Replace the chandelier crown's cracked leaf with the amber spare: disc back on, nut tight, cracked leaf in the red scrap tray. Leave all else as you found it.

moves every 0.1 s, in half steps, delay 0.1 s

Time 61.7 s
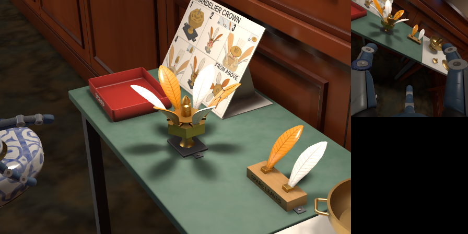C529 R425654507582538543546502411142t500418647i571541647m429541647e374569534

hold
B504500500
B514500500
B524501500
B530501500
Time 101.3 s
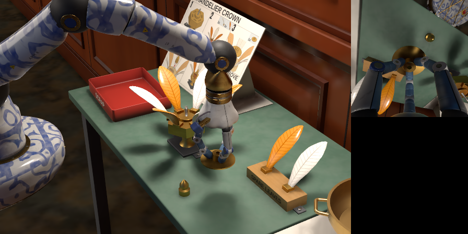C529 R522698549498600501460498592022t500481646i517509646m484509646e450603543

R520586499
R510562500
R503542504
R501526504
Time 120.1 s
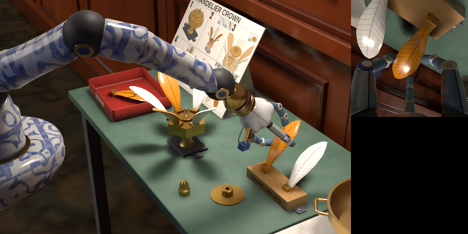C529 R561694572563572527457503590058t500459647i530520646m471518646e452609537

hold
R500498498
R500488498i495489497m505492498
R500478500500500498500
R500470500
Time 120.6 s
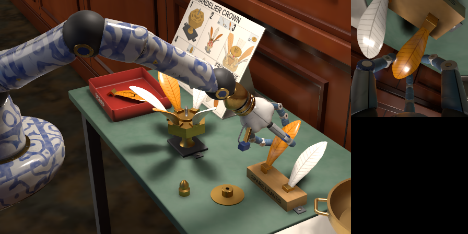C529 R561693572563572527457503590058t500459647i531519646m471517646e452609537

R500464500
R500450500
R495436505500502500500
R482426523500510502500i495489497m504492498
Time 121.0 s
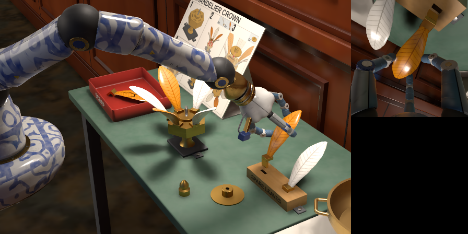C529 R561685572564572527457504590059t500459647i531518646m471517646e449605537

R465426546500518502500
R453436569500526502500
R443448581501534504500i495490498m503491498
R437460586500536502500
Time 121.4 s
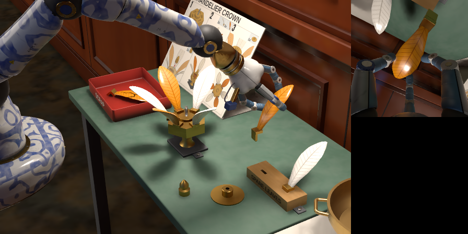C529 R553669583566573517472503596059t500458647i532518646m471517646e438586559

R433470586502538500500
R426482581502536500500
R420496578502532498500
R423518564500524498500
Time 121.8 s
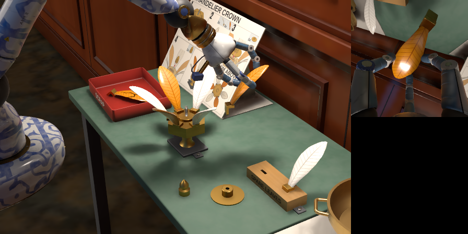C529 R539664598568573503495501600059t500458647i532518646m471517646e426580580

R433538546500514498500
R456542526
R480532512
R492518503498502502500
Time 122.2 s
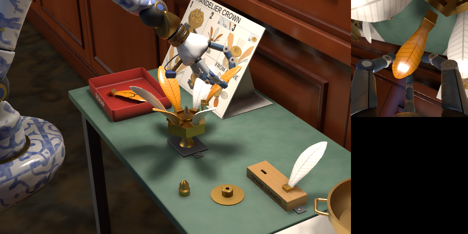C529 R525671608570572496506500600059t500458647i532518646m471517646e415581599

R498506502
hold
hold
R500502502498504502500
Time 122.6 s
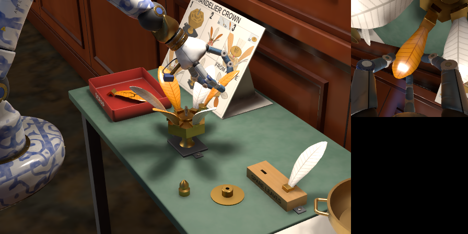C529 R525673609569572494507501600059t500458647i532518646m471517646e415582599

R499506504498508502500
R499510504
R500512500
R500514498
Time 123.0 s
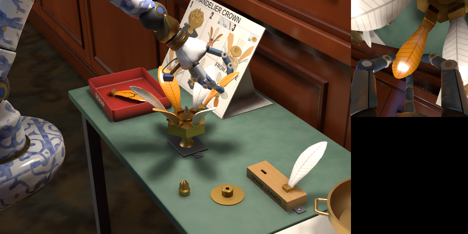C529 R525675609568573492511502599059t500458647i532518646m471517646e416583602

R500514500
R500514500
R500516500
R500516500
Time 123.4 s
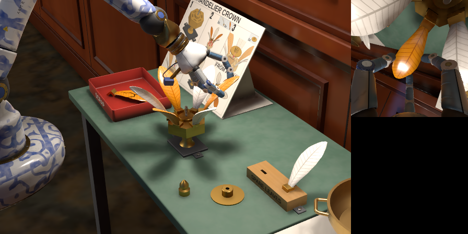C529 R525678609568573492511502599059t500458647i532518646m471517646e417585604

R500514500
R500512500
R498512500
hold
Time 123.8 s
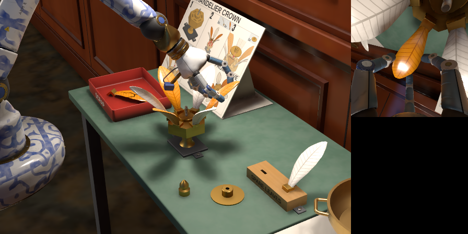C529 R525681609568573491511502599059t500458647i532518646m471517646e418587606

hold
R500500500
hold
Rt500511498i496494499m503495499
Rt500504500i499498500m501498500
Rt500499500i501500500m499500500
R498498500t500499500i501500500m499500500
R496496501t500498500i502501500m498501500
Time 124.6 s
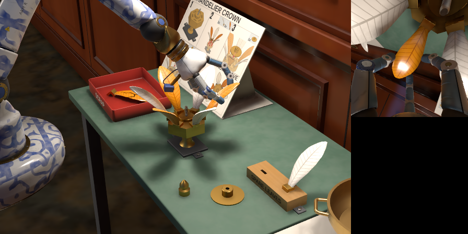C529 R525682609568573491511502599061t500457647i532519646m470518646e418587606

R488488500t500498500i503501500m498501500
R478474500500500502500t500496500i506503500m494503500
R464452492497498507500t500497499m493504500
R456434479494494513500t500500499
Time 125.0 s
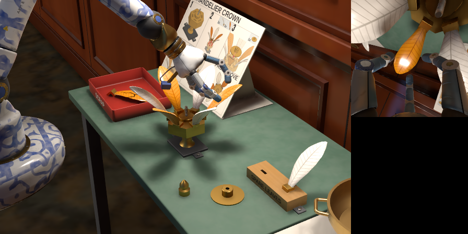C529 R522679609568573492511502599067t500454647i535520646m468519646e415584604

R463432449493490519500t500502499
R477436421492488524500t500502500i501501500e486458395
R494454402492484526500e500476413
R505472394493482530500
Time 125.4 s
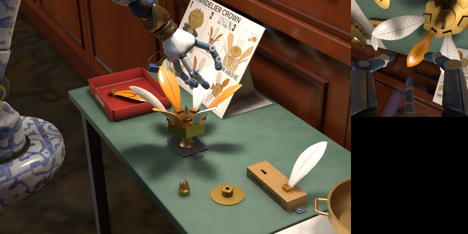C529 R514665599559581492503508600073t500454646i538522646m462522646e410574585

R514496390493480532500
R519516393493478532500m499500501
R520538399495478531500
R521556409495478531500
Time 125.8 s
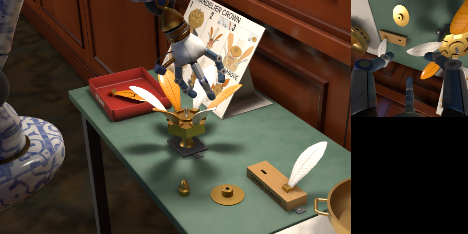C529 R516664576540591495486512598074t500455647i538522646m462522646e416574573

R525570421497478531500
R527582431499478529500
R527590441498478527500
R526594451500480524500
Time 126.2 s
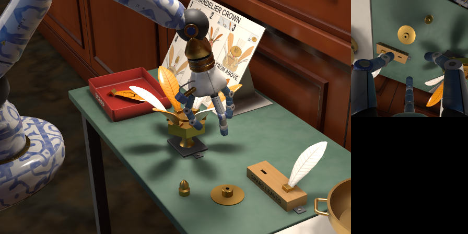C529 R521679558518598498467508594074t500455647i538522646m461522647e435584565

R524596463501484520500
R518590475500488514500
R510566488499492508500
R505542495501494504500
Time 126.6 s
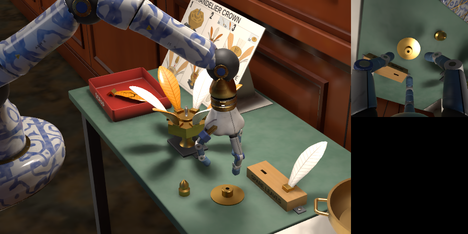C529 R526702549501600500454501589074t500455647i538522646m461522647e453604559

R502520498
hold
hold
hold
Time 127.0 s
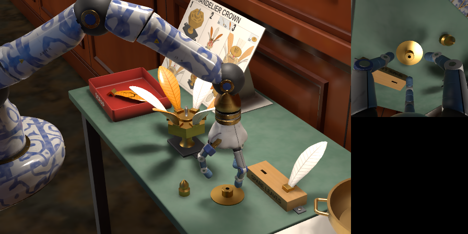C529 R526706549500600500452500588074t500455647i538522646m461522647e454605558

hold
R500510500t500503500i498499500m503499500
R500524500t500509500i493496500m508496500
R500538498t500512500i490494500m511494500
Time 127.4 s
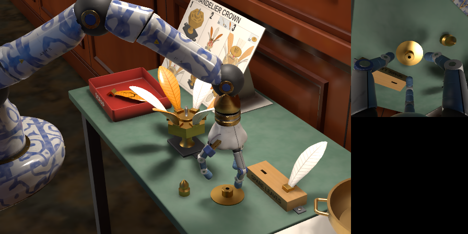C529 R526707549500600500452500588072t500456647i538522646m462522647e454606558

R500544498t500512500i490494500m511493500e513522506
R498540498t500513500i490494500m511493500
R500528500t500512500i490494500m511493500
R500514500t500511500i490494500m510494500
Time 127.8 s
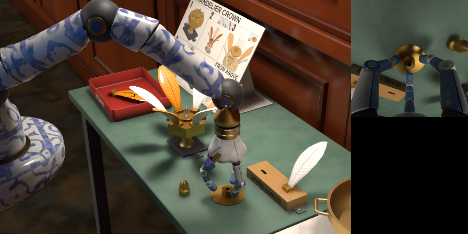C529 R526716549500600500452500588039t500474647i525514647m476513647e457611558

Rt500506500i496497500m506497499
Rt500504500i496497500m504498499
Rt500503499i497498499m504498498
Rt500507497i492496497m509495496
Rm509494496
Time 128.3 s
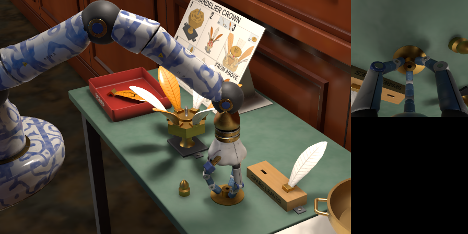C529 R526717549500600500452500588026t500480647i519510647m482511647e458611558

Rt500507497i492496496m510494496
Rt500508496i490495495m511493494
Rt500509496i489494495m512492494
hold
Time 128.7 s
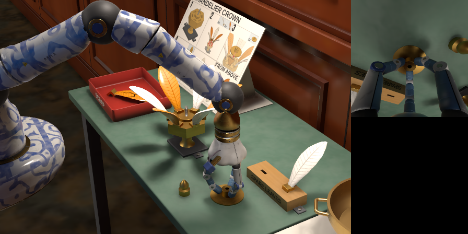C529 R526717549500600500452500588023t500481646i517510646m483510646e458611558

Rt500509496i489494495
hold
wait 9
R500486500
R500470500
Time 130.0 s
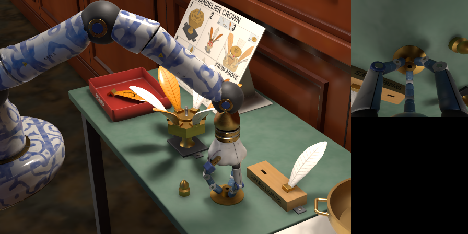C529 R526717549500600500452500588023t500481646i517509646m483510646e458611558

R498448502
R496428503t500510495i488494494m513491493
R497410505t500512495i486493493m514489492
R495400507t500513493i484492491m516488490
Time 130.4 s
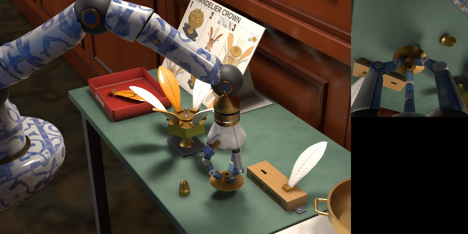C529 R526701549501600500452500588023t500481646i517510646m483510646e453603559

R492396512500498502500i484491491m517488490
R489398516500496502500t500514493
R486400523500492502500m518489490
R481404532500488502500
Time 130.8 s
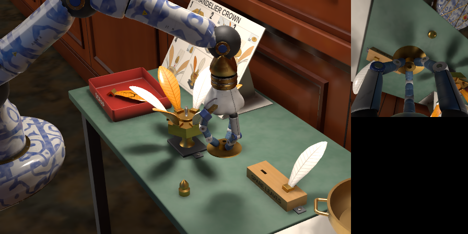C529 R524682552500600500450500587022t500482646i516510645m483509646e447596560

R475412545500486502500
R471422558500486502500
R466444573500486502500
R462466587500484500500
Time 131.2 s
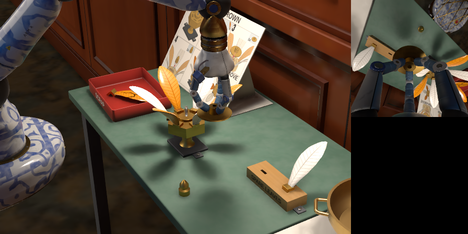C529 R517663565500600500440500580022t500482646i517509645m483509646e437586565

R461490594500484500500
R463508595500484502500
R467522593500484502500e486492535
R468532590502486502500e490496534
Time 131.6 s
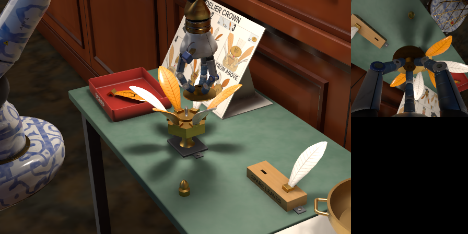C529 R509663583500600500432500573022t500482646i517509645m483509646e432582570

R468540588502488502500
R473548580502490500500
R479558568500492500500
R484562549500496500500
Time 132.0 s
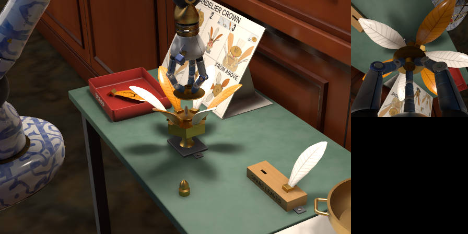C529 R503673602499600500426499567022t500482646i517509645m483509646e430582577

R490552528
R496532511
R498514500
hold
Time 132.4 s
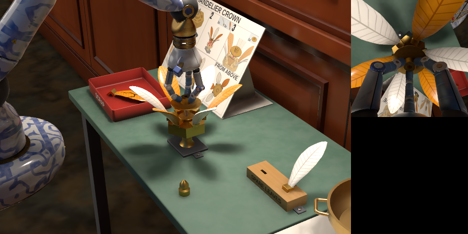C529 R501683607499600500425499566022t500482646i517509645m483509646e433585580

R500498500
hold
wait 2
R498500498504500499500
R498502498506500499500
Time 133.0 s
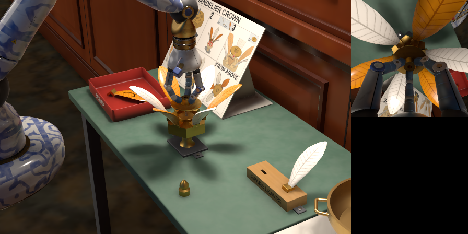C529 R501683607499600500425499566022t500482646i517509645m483509646e433585580

R500506498
R500510500
R500514500t500513494i485490492
R500516500
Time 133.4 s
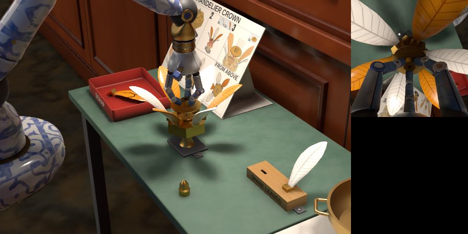C529 R501686607500600503425498566022t500482646i517509645m483509646e434585580

R500516500
R500516500
R500516500
R500514500
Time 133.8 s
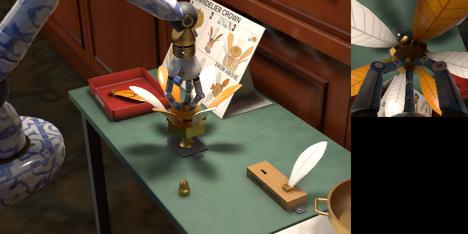C529 R501690607500600503425498566022t500481646i517509645m484509646e435586580

R500512500
R500512500
hold
hold
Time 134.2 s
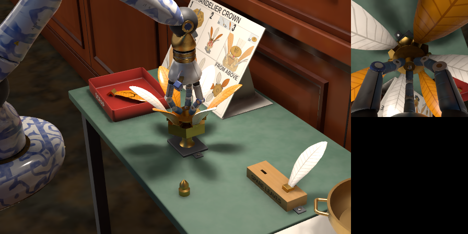C529 R501692607500600503425498566022t500481646i517509645m484509646e436587580

R498500498
hold
Rt500510496i488493494m513491493
Rt500503499i496498498m505497498
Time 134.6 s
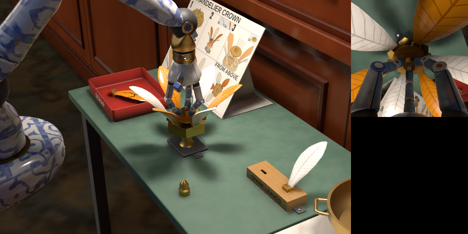C529 R501692607500600503425498566024t500480646i518509646m483510646e436587580

R500498500t500499500i501500500m499500500
Rt500499500i501501500m499501500
R500496500t500498500i501501500m499501500
R500486500t500498500i502501500m498501500
R500472498t500494500i505503500m494503500
R501450492t500489500i510506500m490506500
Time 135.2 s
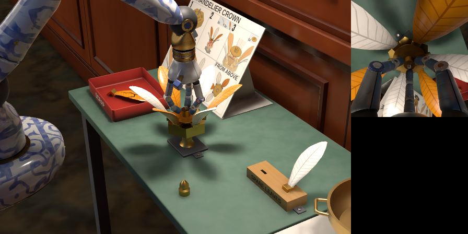C529 R501689607500600503425498566030t500477646i521511646m480511647e435586580

R501430482t500484500i514509501m486508500
R499424460t500485500i513508501m487508500
R500428437
R499444419500498500500m495503500
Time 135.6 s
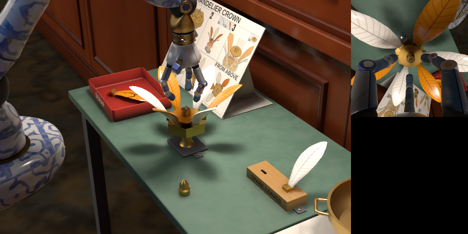C529 R501676600500600503425498566061t500461646i533519647m467519647e430582576

R499464411498496500500
R500484405498488500500i501501500
R498506403498480502500
R496528405498476502500
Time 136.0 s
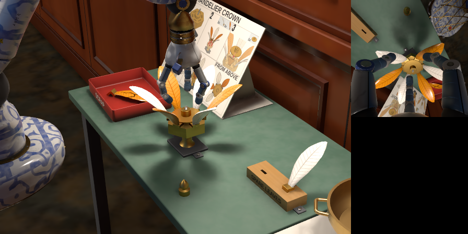C529 R501669580500600503421499561067t500458646i536520647m464521647e425578569

R497546411498474500500
R497562421496472499500e517510481
R495574434496470499500
R495582446498470500500
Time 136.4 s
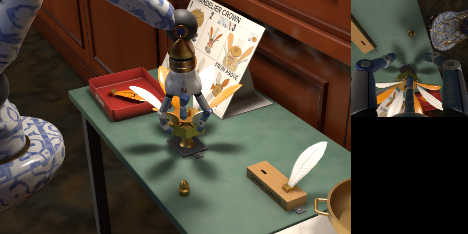C529 R501680562500600501410499543068t500458646i536521647m464521647e428579562

R494588452498474500500
R494586464498480498500e533526464
R496578476498484498500e529528457
R498556486500490498500e520524464
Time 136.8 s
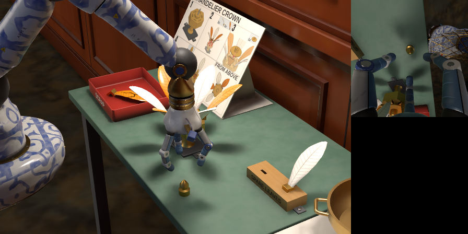C529 R499702552499600500403499525068t500458646i536521647m464521647e437586553

R499534496e512514476
R498516500e506506487
hold
hold
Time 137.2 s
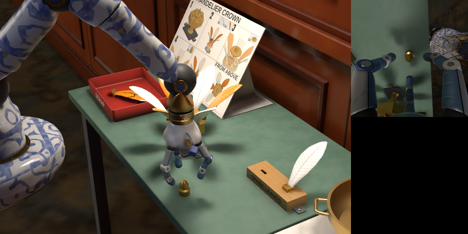C529 R499706552500600500403500523068t500458646i536521647m464521647e439588550

hold
R500512500t500505500i495497500m505497500
R500526500t500511500i490494500m510494500e512514490
R500538498t500512500i489494500m510494500e517522483
R502546498t500512500i489494500m511494500e521526480
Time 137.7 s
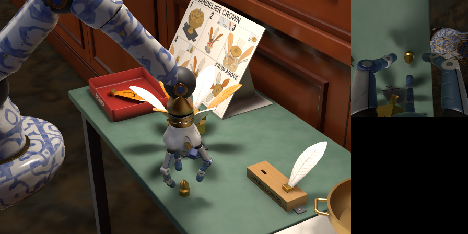C529 R499710551500600500403500523054t500465647i530517647m470518647e441591548

R500542500t500512500i489494500m511494500e519524483
R500530500t500502500i497499499m502498499e514518487
R500514500t500506498i491495497m509495497e507510495
Rt500504500i496498500m504498500e502504498
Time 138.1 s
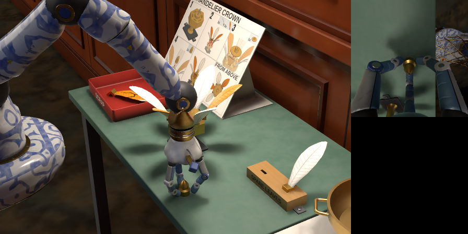C529 R499718551500600500403500524032t500477647i521512647m479512647e444595545

Rt500504499i496497499m504497499
Rt500507498i491495496m509495496
Rt500511494i485491491m515491491
Rt500511495
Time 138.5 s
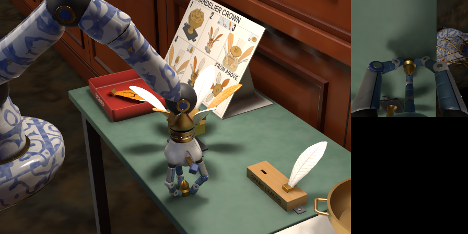C529 R499718551500600500403500524025t500479646i517510646m482510646e444595545

hold
Rm514493493
Rt500511495m515493493
Ri486492493
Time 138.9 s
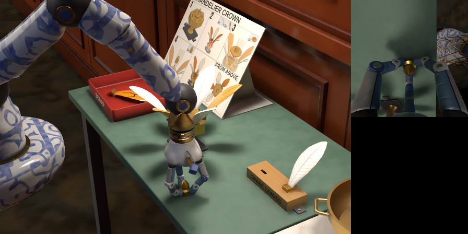C529 R499718551500600500403500524024t500480645i516510645m483509645e444595545

Ri485492492m515492492
Rm516492492
Ri485491492
hold
hold
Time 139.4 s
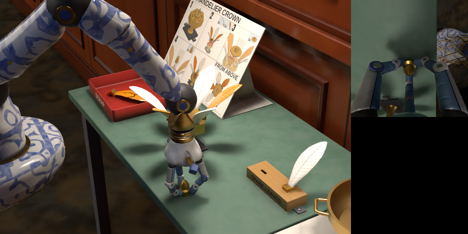C529 R499718551500600500403500524023t500480645i516510645m483509645e444595545

R500486500
R500470500500498500500
R498446502500494500500
R499424504500490500500
